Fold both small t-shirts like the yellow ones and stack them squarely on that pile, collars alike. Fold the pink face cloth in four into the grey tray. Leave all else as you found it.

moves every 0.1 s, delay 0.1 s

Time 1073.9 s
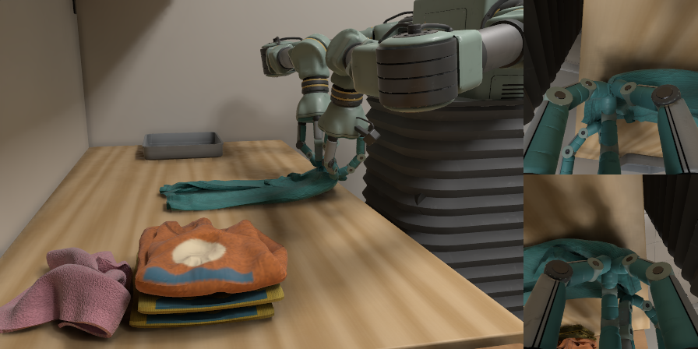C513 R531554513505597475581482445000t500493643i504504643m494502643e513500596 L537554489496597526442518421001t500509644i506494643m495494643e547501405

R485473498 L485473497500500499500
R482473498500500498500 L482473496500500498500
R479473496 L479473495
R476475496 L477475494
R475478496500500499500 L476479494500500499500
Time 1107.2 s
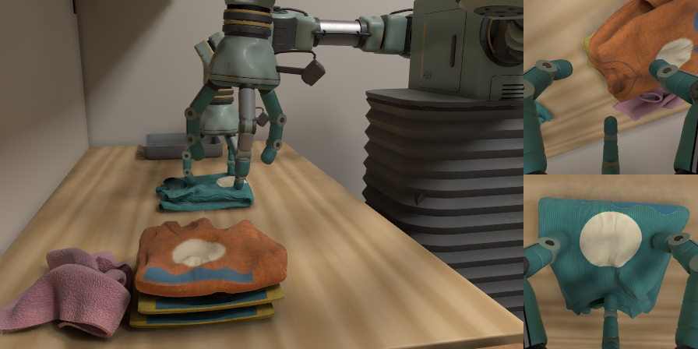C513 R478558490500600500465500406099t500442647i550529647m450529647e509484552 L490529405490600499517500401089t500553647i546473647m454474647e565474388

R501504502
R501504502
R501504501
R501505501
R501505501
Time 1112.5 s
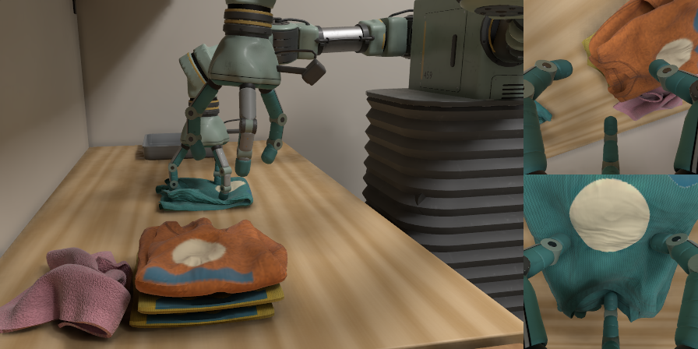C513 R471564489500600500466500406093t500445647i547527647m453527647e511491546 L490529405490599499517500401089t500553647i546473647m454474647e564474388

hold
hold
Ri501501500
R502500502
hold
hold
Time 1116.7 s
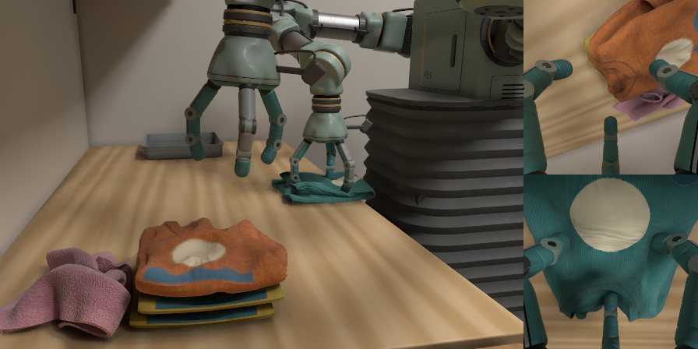C513 R533563500500600500466500406094t500445647i548528647m453527647e509477560 L490529405490600499517500401089t500553647i546473647m454474647e564474388

Ri501499500
Rt500499501
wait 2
R503501502
R504501502
R506502503
R506502503i501498500
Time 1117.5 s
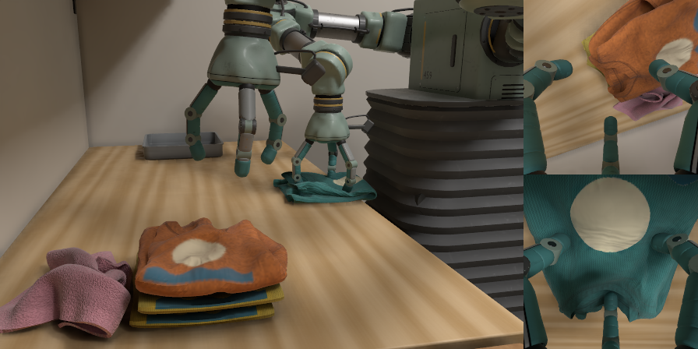C513 R534563500500600500466500406094t500445647i548528647m453527647e509477560 L490529405490600499517500401089t500553647i546473647m454474647e564474388

R507501503
hold
Ri502499500
hold
R502502502
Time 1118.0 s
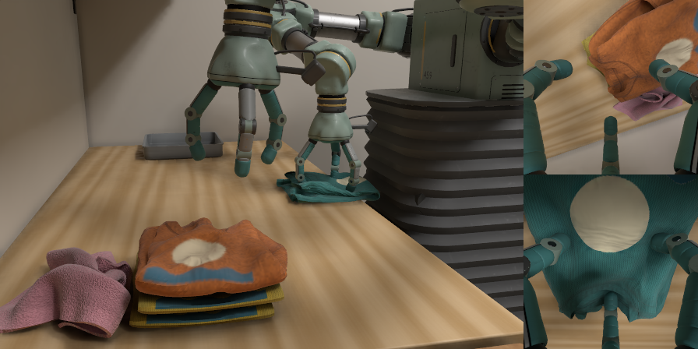C513 R535564500500600500466500406094t500445647i548527646m453527647e509477559 L490529405490600499517500401089t500553647i546473647m454474647e564474388

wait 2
R502499502t500499500 L500500500500502500500t500499500i499501500m501501500
R502496502t500499500 L499501499499504500500t500495500i494504500m506503500
R502493502t500499500i501500501 L498502499499506500500t500497500i498502500m502501500
R501491501t500500499i501500501 L498502499499507500500t500492499i490506499m510506499
R501490501t500501500 L498502499499508499500t500499500i499500500m501500500
R501489501 L498502498499508499500t500493499i491505499m509505499
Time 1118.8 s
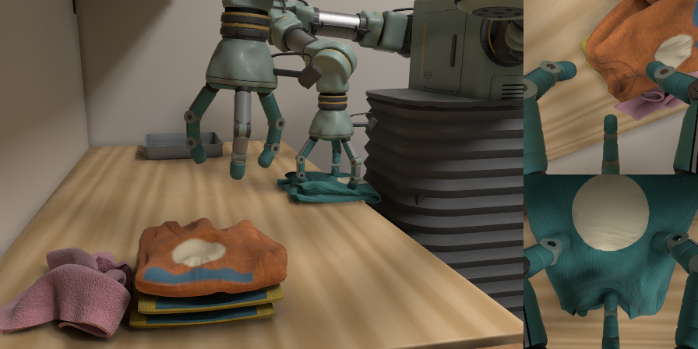C513 R536562501500600500466500406095t500444646i549527647m453527647e509475559 L489530404490600499511500401080t500549647i541476646m459476647e564475388

R501489501i499500500 L497503498499508499500t500500501i502499500m498499500
R500488501 L497503498499508500500i500500501m500501500
R500488501 L497503498499509500500t500500501m498499500
R501487501t500499500 L497503498499510500500t500496499i498501500m502501500
R501486501 L497504498499510500500t500492498i491505498m509505498
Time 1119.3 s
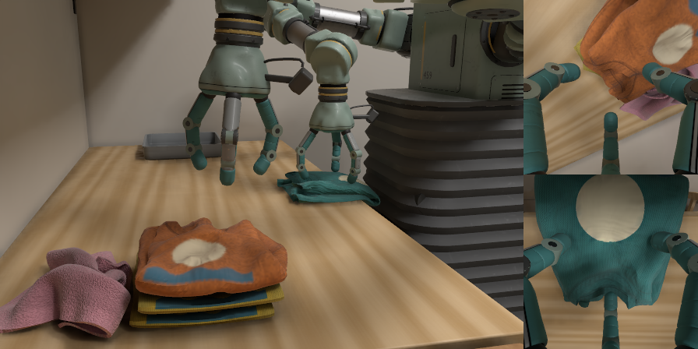C513 R536558501500600500466500406094t500446647i549527647m453527647e510471560 L488532403491600498499498400074t500546647i539478647m462478646e562475389

R501485501i500501500 L497504499499511499500t500497500i497502500m503502500
R501484501500498500500t500505500i494497500m506496500 L497504499499511499500t500495499i494504499m506503499
R500483502500495501500t500503500i498499500m503498500 L496503499499512499500t500488498i486508497m514508497
R498483506499489502500t500505500i494497500m507496500 L496504499499513500500t500497500i496502500m504502500
R495482510498485503500t500514498i483490497m517490497 L495503499499514500500t500490498i487507497m512507497
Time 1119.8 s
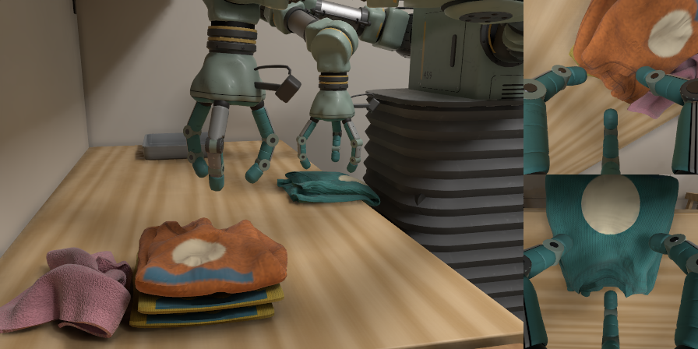C513 R536552501500600500468500405087t500448647i545526647m456525647e511466561 L486534401492600499483497402054t500536645i530483645m470483645e561476391

R491481515498482503500t500502500i497498500m503498500 L495504499499515500500t500503502i505497502m494497502
R487481520498481503500t500511499i487493498m512493498 L495503499498515500500t500500501i503498501m496498502
R483481525498480503500t500497501i505503501m494504501e500502540 L495503499498516500500i506497502
R481480529498480503500t500501500i501501500m497502500e501504547 L495503499498516499500t500498501i500500501m500500501
R478480532498480503500m495503501 L496503499499516499500t500494499i492504498m508504498
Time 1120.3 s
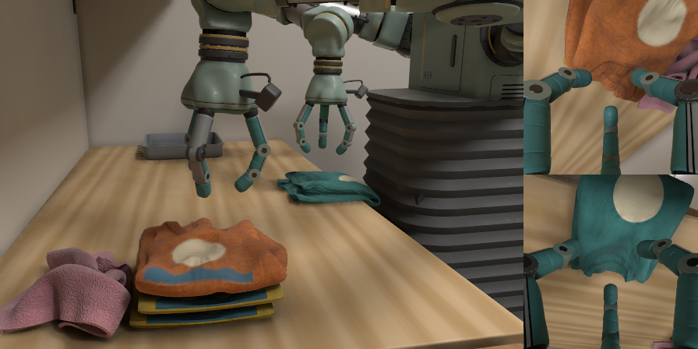C513 R531544507496600497492496400063t500458646i534519646m467519646e511463571 L483536400492600499462496408049t500533646i528484646m471484646e559476392

R477479534498480504500i499500500m500500501 L496504500499515499500t500498500i498501500m503501500
R476479536498480504500t500506500i492495499m509495499 L497504500499515500500t500495498i494503498m506503498
R476479536498480504500t500503500i497498500m503498500 L497504500499515500500t500489496i487507495m513508495
R476479535498480503500t500505500i494496499m506496499 L498504500499515500500t500499500i499501500m501501500
R477479534498480503500t500514497i485491496m515491496 L498504500499515499500t500494499i492505498m508505498
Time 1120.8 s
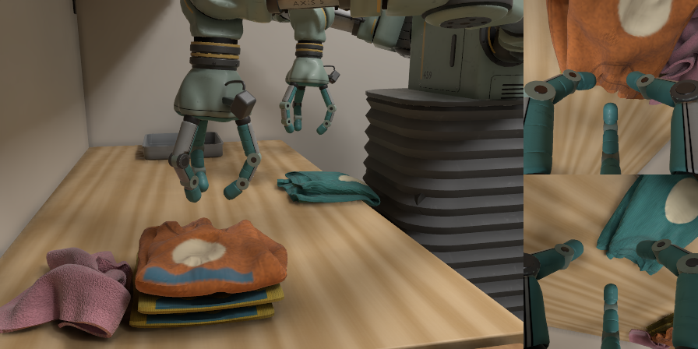C513 R521536521492599492521494403061t500460646i533519646m467519646e515465593 L481539400493600499442495419033t500526645i520488644m479488644e556477394

R478479531499480504500t500502500i497499500m503499500 L499505501499512499500t500503503i506497504m495497504
R480480529499480505500t500509498i489494497m511494497 L500505500499509500500t500497500i496502499m504503499
R481480526499479506500t500497501i506504502m494504502 L501505501t500503502i506497503m495497503
R483480525499479506500t500500501i504502502m496502502 L501505500i504498501m496498501
R484481524499479507500 L501505501
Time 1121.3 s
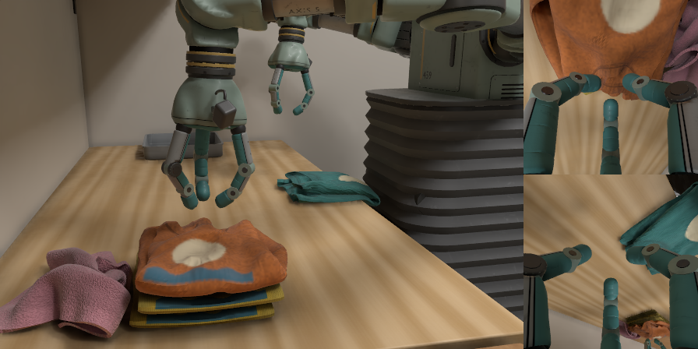C513 R512528533490599487549494413041t500469645i523514644m477514644e522467611 L480541400493600499430494429026t500523646i518490645m482490645e555478395

R484481523499480507500t500501501i501500501m499500501 L501505500
R484482522499481506500t500504499i493496498m507496498 L501505501
R485482521500482505500t500503500i498499500m502499500 L501506500
R487484520500483505500t500505499i494497498m506496498 L501506500
R487484519500484505500t500511497i488493495m512493495 L501505500t500499500m501500500
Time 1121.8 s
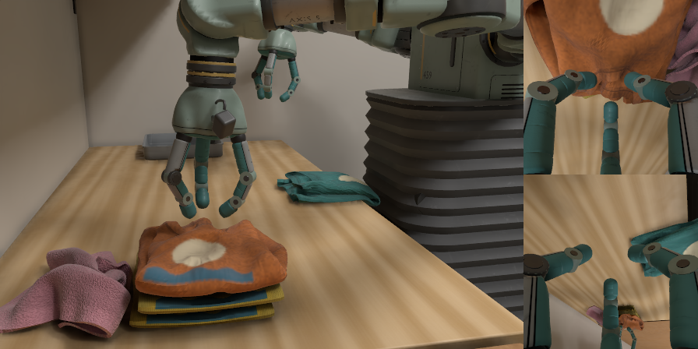C513 R505520543486597482573498431042t500469646i525514646m475514646e528469622 L480544400493600499429494429035t500525647i522487646m478487646e555480395

R488485519499484505500t500501500i498499500m502499500 L501504501i499500500
R488485518499485505500t500505499i493496498m507496498 L501504501
R488486517499486505500t500496502i506504503m494504503 L501505501
R489486516500487504500 L501505501t500501500
R492490511500491503500
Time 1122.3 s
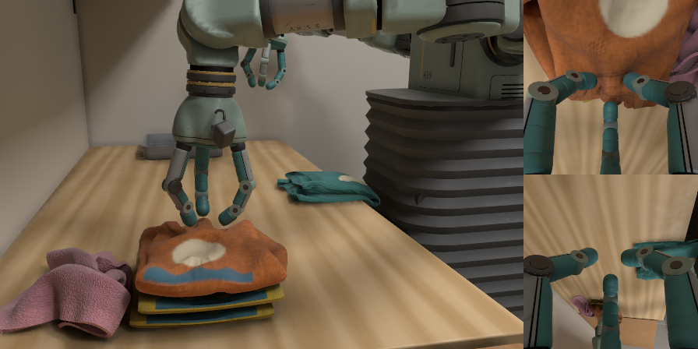C513 R499514551483596478586503450028t500476645i518511644m482510644e533472629 L480547400493600499429494429034t500524647i522487646m479487646e555481395

hold
hold
hold
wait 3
R502499499 L502499499
hold
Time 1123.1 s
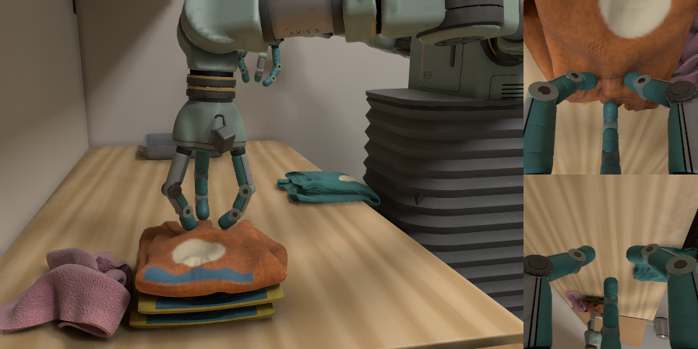C513 R497512553483596476590505457039t500473646i524514646m476514646e535472630 L480548400493600499429494429034t500525647i521487646m479487646e555482395

hold
hold
R501499500
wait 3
L501501500
L501502500
L501504500
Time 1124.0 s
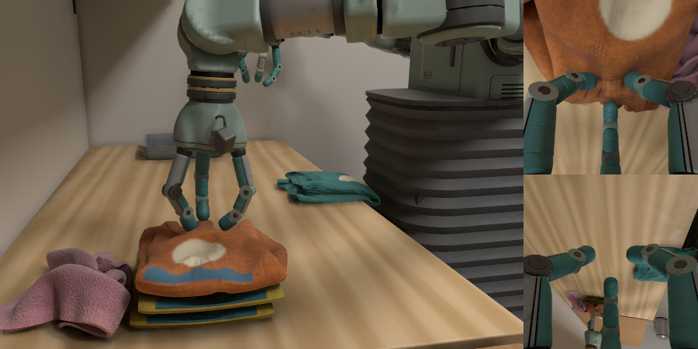C513 R497512553483596476590505457039t500473646i524514646m476514646e534472630 L480548399493600499429494429034t500525647i521487646m479487646e555482395

L501503501
L501504501
L501504501
L501504500
L501504500
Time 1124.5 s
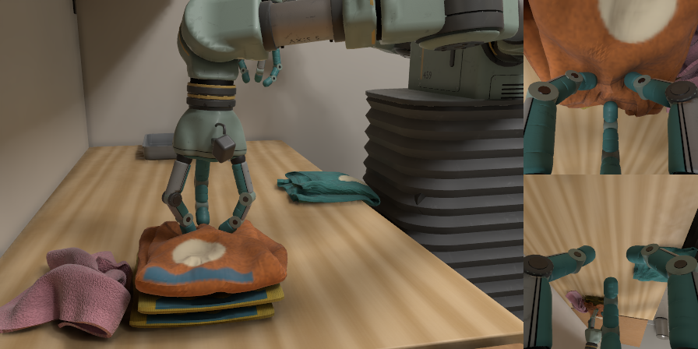C513 R497512553483596476590505457039t500473646i524514646m476514646e534472630 L480550400493600499429494429034t500525647i521487646m479487646e555483395

L501504500
L501504501
L501504500
L501503500
L501504500
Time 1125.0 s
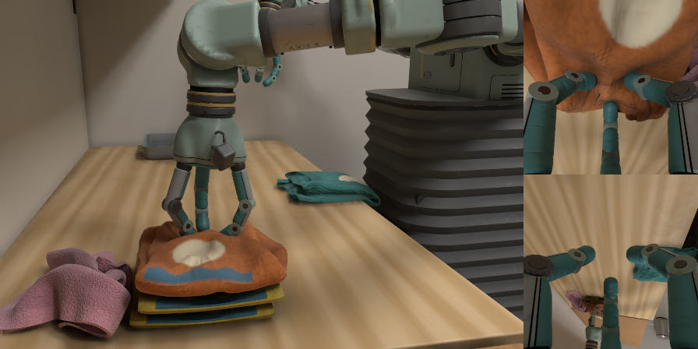C513 R497512553483596476590505457039t500473646i524514646m476514646e534472630 L480553399493600499429494429034t500525647i521487646m479487646e555485395

L501504501
L501505501
L501505500
L501506500i501500501
L500507500m499500500
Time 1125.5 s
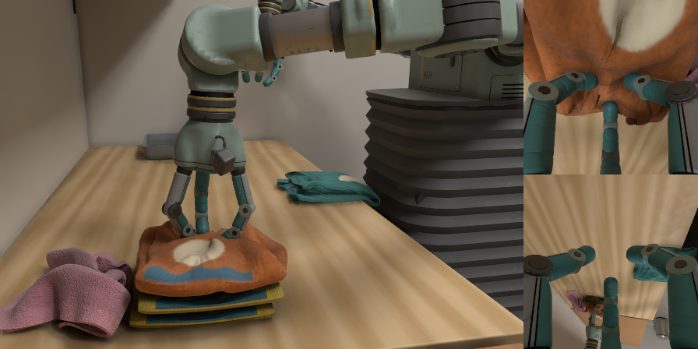C513 R498512553483596476590505457039t500473646i524514646m476514646e534472630 L480554399493600498430494429033t500525646i521488646m479487646e554486395

L501499500
hold
hold
Li501500501
hold
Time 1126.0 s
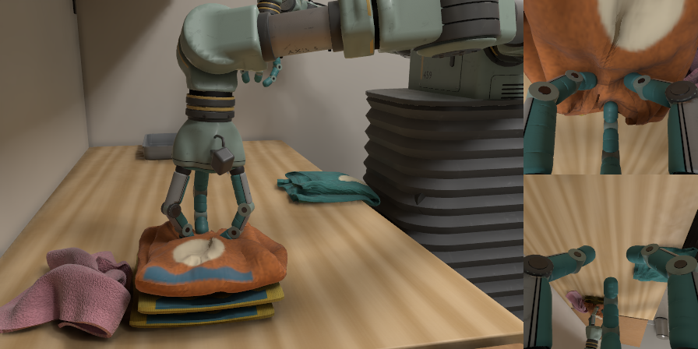C513 R497512553483596476590505457039t500473646i524514646m476514646e534472630 L480553399493600498429494429034t500525646i522487647m478487646e554486396

hold
L501495501
L501489501
L501484501t500500501
L502482500t500500501
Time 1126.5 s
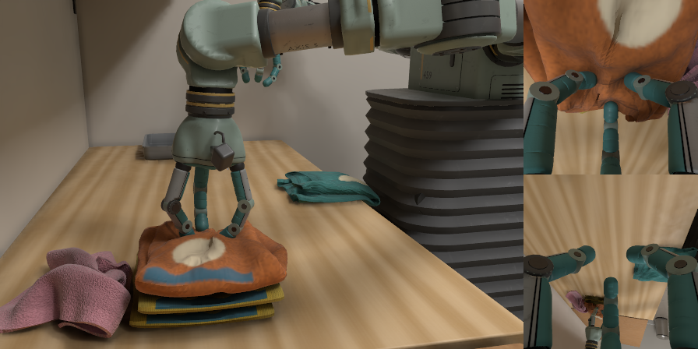C513 R497512553483596476590505457039t500473646i524514646m476514646e534472630 L480552400493600499429494429035t500525647i522487647m478487646e554485396

L502481500i500500499
L502481500t500500499i499500499
L501481500t500500499
L501482500i500499500
L501484501499501501500i501500500
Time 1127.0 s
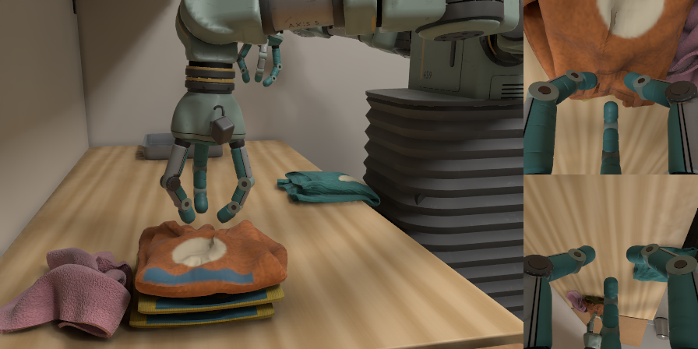C513 R497512553483596476590505457039t500473646i524514646m476514646e534472630 L480545399493600499429494429034t500525646i522487646m478487646e555481395

L502484502499502502500t500502500i502499500m499499500
L503486505498504504500
L504485508497505506500t500503500i502499500m497498500
L504485513497506508500
L505485519497507508500t500503500i503498500m497498500
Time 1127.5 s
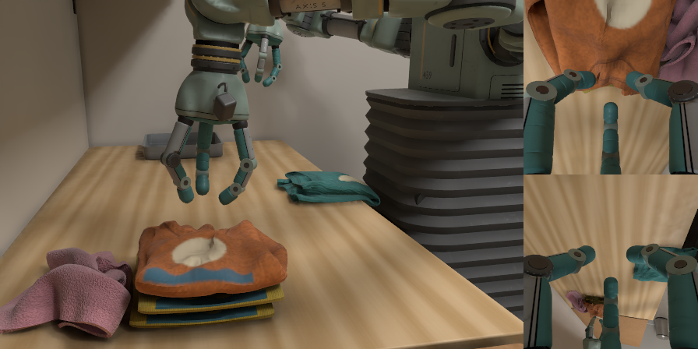C513 R497512553483596476590505457039t500473646i524514646m476514646e534472630 L480539401488599497427489433039t500528646i524486647m476486646e557477394

L506485525497507509500
L507484530496507509500t500503500i503498500m497499500
L508485535496507509500m498499500
L509485540496508509500t500503500i503498500m497498500
L510487544496508509500
